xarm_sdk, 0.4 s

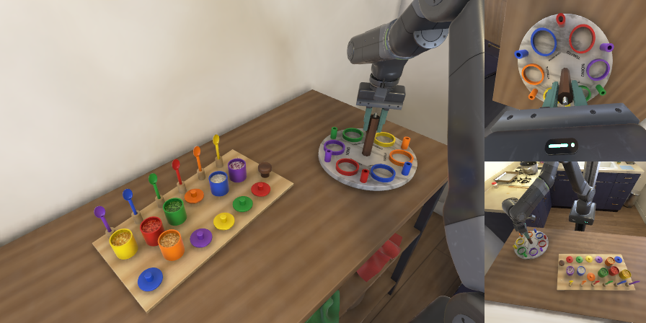R 552 -357 120, 0 0 -100, 78 63 0, 25. Base. Camera 99 313 631, 68 -36 -64, -52 -85 -7
arm.set_servo_cartesian([552.1, -357.5, 120.4, 179.9, 0.1, 129.0])
arm.set_gripper_position(194)
base.move(0.0, 0.0, 0.0)

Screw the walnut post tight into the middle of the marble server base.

arm.set_servo_cartesian([552.7, -358.5, 120.3, 180.0, 0.0, 81.1])
arm.set_gripper_position(0)
base.move(-0.1, 0.0, 0.0)
